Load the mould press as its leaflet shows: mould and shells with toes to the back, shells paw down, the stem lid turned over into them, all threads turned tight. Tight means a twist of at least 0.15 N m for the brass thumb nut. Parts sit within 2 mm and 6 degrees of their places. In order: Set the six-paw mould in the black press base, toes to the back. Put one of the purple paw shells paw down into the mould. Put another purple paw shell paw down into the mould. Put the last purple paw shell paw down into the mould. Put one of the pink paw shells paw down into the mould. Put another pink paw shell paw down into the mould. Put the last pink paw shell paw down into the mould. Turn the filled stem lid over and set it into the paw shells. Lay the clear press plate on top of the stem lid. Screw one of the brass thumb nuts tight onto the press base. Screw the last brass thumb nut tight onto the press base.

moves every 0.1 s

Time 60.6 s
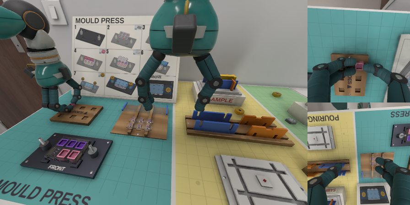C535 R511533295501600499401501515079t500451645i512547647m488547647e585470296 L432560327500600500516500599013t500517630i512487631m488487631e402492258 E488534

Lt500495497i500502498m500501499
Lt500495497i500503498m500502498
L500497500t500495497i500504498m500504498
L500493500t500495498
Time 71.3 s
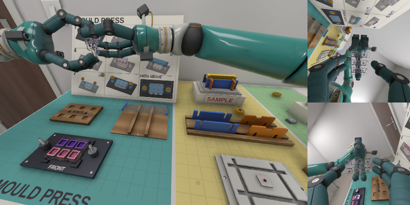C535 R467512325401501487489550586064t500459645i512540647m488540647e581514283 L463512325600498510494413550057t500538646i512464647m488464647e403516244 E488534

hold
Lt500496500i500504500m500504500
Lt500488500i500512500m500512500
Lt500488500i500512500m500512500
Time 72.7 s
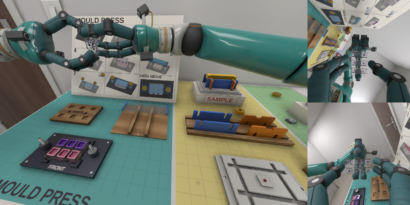C535 R467512325401501487489550586068t500457646i512541647m488542647e581514283 L463512325600498510494413550044t500531646i512470647m488470647e403516244 E488534

Rt500497500i500504500m500503500
Rt500496500i500504500m500503500
Rt500497500
Rm500502500
R502500501t500499500i500502500m500502500 L498500499
R511500502t500499500 L491501497500499501500
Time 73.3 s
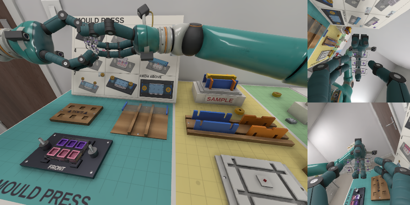C535 R467512325401501487489550586074t500454646i512545647m488545647e581514283 L463512324600499510494413550043t500531646i512470647m488470647e403516244 E488534

R522501503500500499500 L484504493498498504500
R527504502502499493500 L487509485493493513500e475500475
R526507501504498487500t500502500i500498500m500498500 L494513477489489522500e464494464
R521511499506497478500t500505500i500495500m500495500 L497516470486485529500e456480461
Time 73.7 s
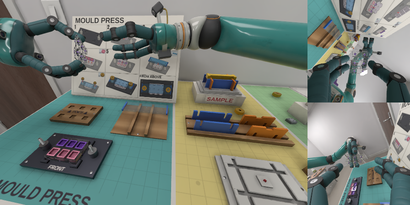C535 R478514326402515486495548587074t500454646i512545647m488545647e590510283 L458517317595524520507420560043t500531646i512470647m488470647e393515235 E488534

R516517498508496468500 L498520467484483533500
R513520498509495462500t500505500i500495500m500495500e504435524 L499521465483482534500
R513522498509495461500t500505500i500495500m500495500e492437523 L500522465483482535500
R513522499510495460500t500502500i500498500m500498500 L500522464483482536500e488458510
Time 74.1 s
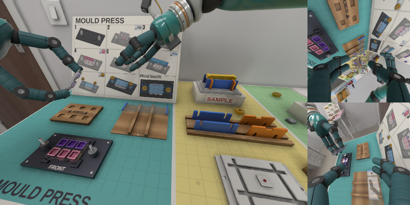C535 R485525325426565485511534593061t500460646i512539647m488539647e592485292 L457527302563572529524446581043t500531646i512470647m488470647e376497225 E488534

R513524498511495458500t500503500i500497500m500497500 L500523464482481536500
R512524497511495457500t500501500i500499500m500499500 L499524467482480536500
R511525497511495457500t500504500i500497500m500497500 L499525473483481534500
R509525498510495462500t500501500i500499500m500499500 L500526480487484528500
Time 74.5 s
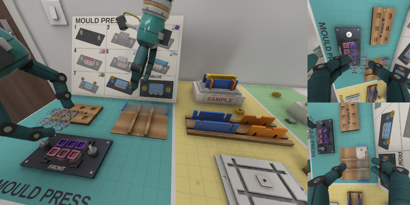C535 R492536324479598495518509598057t500463646i512537647m488537647e575467298 L455539288512598518519480596043t500531646i512470647m488470647e382489239 E488534

R507524498507496472500 L500529487493492516500
R504523498504498483500t500499500 L500530493
R502521498502499493500 L500527496
R500518499e494505500 L501520499
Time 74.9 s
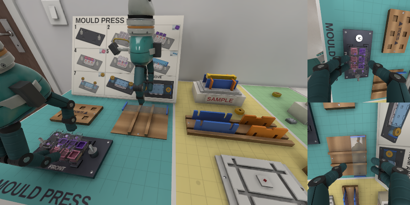C535 R495545324501600500516500599057t500462646i512537647m488537647e562467300 L455551285502599515517485597043t500531646i512470647m488470647e387494243 E488534

R500510500500500500500e497502500 L501511500
R500502500
R500500499
hold
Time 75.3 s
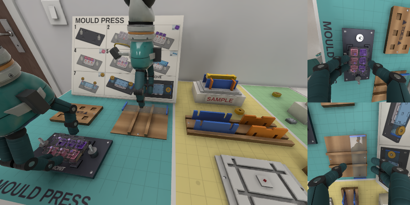C535 R494547324501600500516500599057t500462646i512537647m488537647e562468299 L455552285503599515517485597043t500531646i512470647m488470647e387495243 E488534

hold
L499501500498499499500
L499502500496498498500
L499502500497498498500
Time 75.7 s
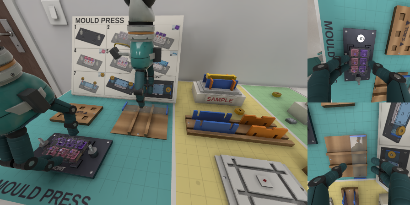C535 R494547324500600500516500599057t500462646i512537647m488537647e562468299 L455553285504599511515488598043t500531646i512470647m488470647e387495243 E488534

L500502500
hold
L500501500
hold
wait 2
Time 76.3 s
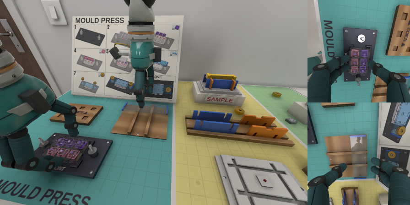C535 R494547324500600500516500599057t500462646i512537647m488537647e562468299 L455553285504599511514488598043t500531646i512470647m488470647e387496242 E488534

L501501501499501500500
L501502501
hold
L499501500
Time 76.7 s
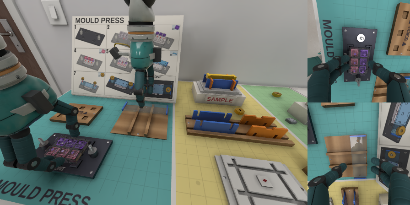C535 R494547324500600500516500599057t500462646i512537647m488537647e562468299 L455554285505599510515489598043t500531646i512470647m488470647e387496243 E488534

L499502500
L500502500i500502500m500502500
Lt500499500i500501500m500501500
L500501500t500501500i500499500m500499500
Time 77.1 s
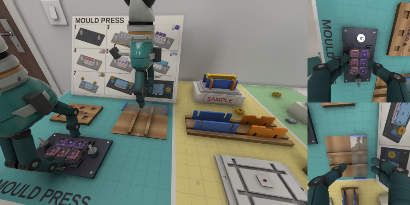C535 R494547324500600500516500599057t500462646i512537647m488537647e562468299 L455554285505599510515489598044t500531646i512470647m488470647e387496242 E488534

Lt500502500i500498500m500498500
Lt500504500i500496500m500496500
Lt500505500i500495500m500495500
hold
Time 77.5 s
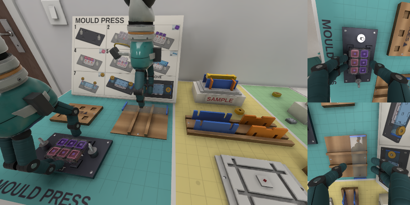C535 R494547324500600500516500599057t500462646i512537647m488537647e562468299 L455555285505599510515489598053t500536646i512466647m488466647e387496242 E488534

Li500498500m500498500
hold
hold
R500508501t500502500i500498500m500498500
R500515501500499500500t500506499i500496499m500496499
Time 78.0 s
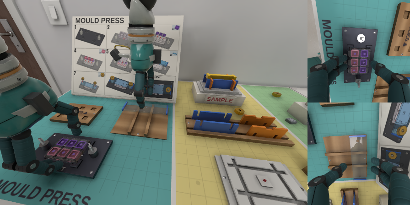C535 R494549324500600500516500599056t500463646i512536647m488536647e561468299 L455555285505599510515489598055t500537646i512465647m488465647e387496242 E488534

R500517501t500502500i500499500m500499500
R500514501i500499500m500499500
R500512500
R500510500t500504500i500496500m500496500
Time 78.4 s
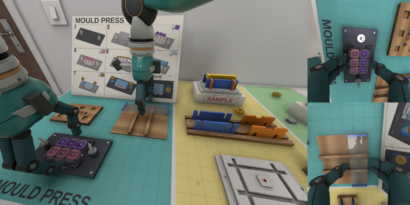C535 R494555324500600500515500599052t500465646i512535646m488534646e560472299 L455555285505599510515489598055t500537646i512465647m488465647e387496242 E488534

R500506500t500511500i500488500m500489500
Rt500503500i500498500m500498500
Rt500502500i500498500m500498500
Rt500503499i500498499m500498499
Rt500507498i500495499m500495499
Rt500508498i500494499m500494499 L500498500
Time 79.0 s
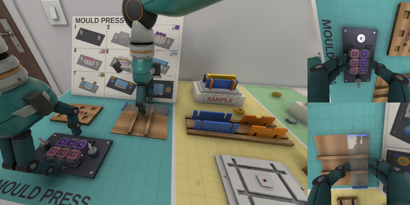C535 R494556324500600500515500599041t500471645i512529646m488529646e560473299 L455555285505599510515489598055t500537646i512465647m488465647e387496242 E488534

R500494500 L500489499
R499486500 L498478500
R498473498 L487469502
R494465493 L472466503499500501500t500499500
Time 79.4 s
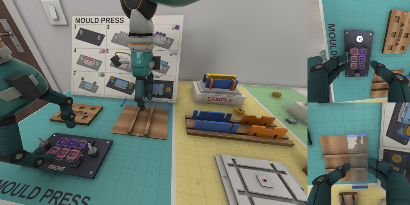C535 R494550324500600500515500599039t500472645i512529646m488528646e561470299 L453546286504599510515489598055t500537646i512465647m488465647e385492242 E488534

R478470480e487480499 L456472505498500501500t500496499i500503499m500503499
R461483464e471487498 L446481506497500501500t500497500i500502500m500502500
R453493455e462495496 L441486507496500501500t500496500i500503500m500503500
R451498454e458500494 L440487507496501501500t500499500i500501500m500501500
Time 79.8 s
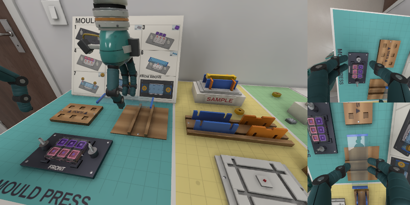C535 R480541311501600500515500599039t500472645i512529646m488528646e551465299 L431537288503600506515493599050t500534646i512467646m488467646e376481232 E488534

R451499454e455501491 L441486508497501501500t500501500
R453501455e455502488 L442487507497500502500
R459502461 L445487507497500502500t500501500
R467506468 L450488506498500501500i500499500
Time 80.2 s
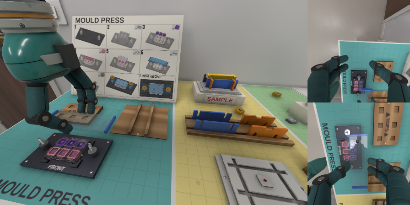C535 R460541292501600500515500599039t500472645i512529646m488528646e532465294 L406531292501600502516498599049t500534646i512468646m488468646e371474224 E488534

R480513481 L463492505498500501500
R492517492 L476495503
R499513498 L489497502
hold
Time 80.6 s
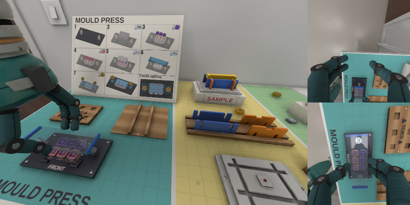C535 R455547287501600500515500599039t500472645i512528646m488528646e526469291 L394528293500600500516500599050t500534646i512467646m488468646e370472222 E488534

hold
hold
hold
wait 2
L501501500
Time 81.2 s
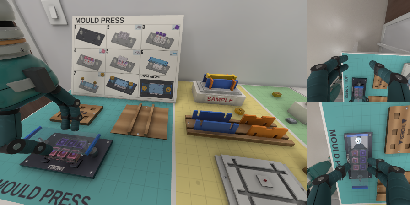C535 R455547287500600500515500599039t500472645i512528646m488528646e526469291 L394528293500600500516500599050t500534646i512467646m488468646e370472222 E488534

hold
hold
hold
R500504501
R500508502499500500500
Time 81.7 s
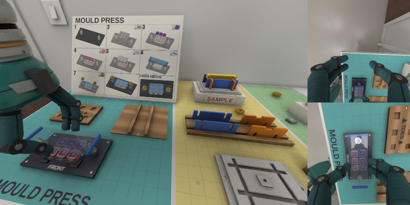C535 R455548287500600500515500599039t500472645i512528646m488528646e526470291 L394529293500600500516500599050t500534646i512467646m488468646e370472222 E488534

R500509501
R500508500
R500508500
R500508500
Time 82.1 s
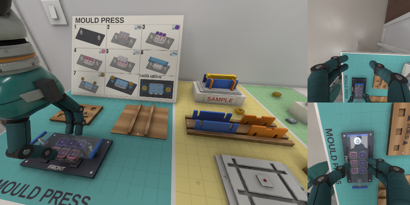C535 R455552287500600499515501599039t500472645i512528646m488528646e526472291 L394529293500600500516500599050t500534646i512467646m488468646e370472222 E488534

hold
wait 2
R500500500t500503500i500497500m500498500
Rt500501500i500499500m500499500
Rt500499500i500502500m500501500
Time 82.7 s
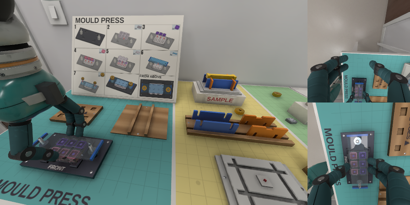C535 R455552287500600499515501599040t500471646i512529647m488529647e526473291 L394529293500600500516500599050t500534646i512467646m488468646e370472222 E488534

Rt500497500i500503500m500503500
Rt500496500i500504500m500504500
Rt500494500i500504500m500505500
hold
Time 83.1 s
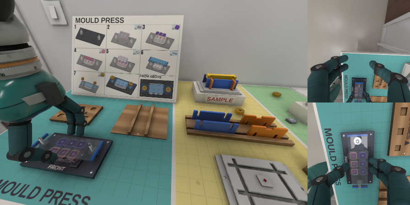C535 R455552287500600499515501599048t500467646i512532647m488532647e526473291 L394529293500600500516500599050t500534646i512467646m488468646e370472222 E488534

Ri500502500
hold
hold
R500493500
R500481500
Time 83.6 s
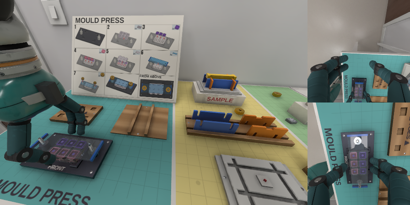C535 R455551287500600499515501599052t500465645i512534647m488534646e526472291 L394529293500600500516500599050t500534646i512467646m488468646e370472222 E488534

R500466500e502477501
R501453500e504469502
R512450504500495499500t500502500i500499500m500499500
R530458508500488499500t500505499i500496499m500496499
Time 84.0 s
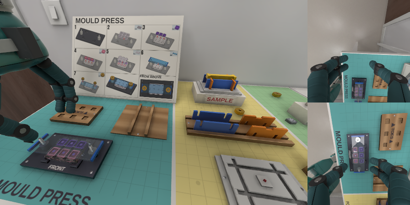C535 R457534288501600499512501599052t500465645i512534647m488534646e530461292 L394529293500600500516500599050t500534646i512467646m488468646e370472222 E488534

R546471514500482500500t500501500i500499500m500499500
R558486518500478500500t500504500i500496500m500496500
R563497519500476500500t500501500i500499500m500499500e561496511
R563500518500475499500t500505500i500497500m500497500e562496506
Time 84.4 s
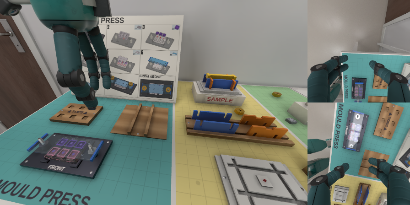C535 R480526295500600500481500598045t500469645i512531646m488531646e553456298 L394529293500600500516500599050t500534646i512467646m488468646e370472222 E488534

R562500518500475499500t500499500i500500501m500500501e561497501
R563501519499475499500i500501500e561500496
R563500519500475499500i500501500m500501500e560499491
R564500519500475499500e559498486
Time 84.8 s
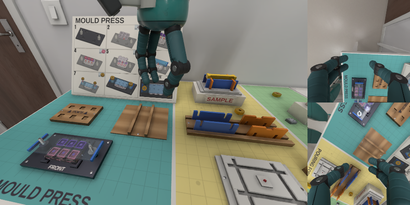C535 R507526302500600500446500584045t500468645i512531647m488531647e580455296 L394529293500600500516500599050t500534646i512467646m488468646e370472222 E488534

R563501519500475499500e556499482
R563499519500475499500e554498477
R563499519500475499500e550497474
R563500518499475499500e545497472
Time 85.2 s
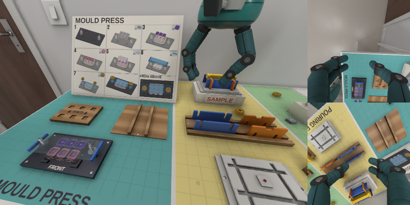C535 R534526310500600500420500559046t500468645i512531647m488531647e604455287 L394529293500600500516500599050t500534646i512467646m488468646e370472222 E488534

R563501518499475499500e541497470 L500500500
R563500519500475500500e536496469
R557507517500476500500
R547518514500480499500
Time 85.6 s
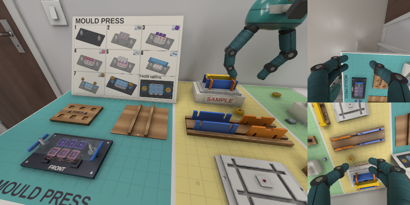C535 R561527318500600499404500527046t500468645i512531647m488531647e620454274 L394529293500600500516500599050t500534646i512467646m488468646e370472222 E488534

R532529510500486499500
R517538506
R506537502
R501530500501500500500
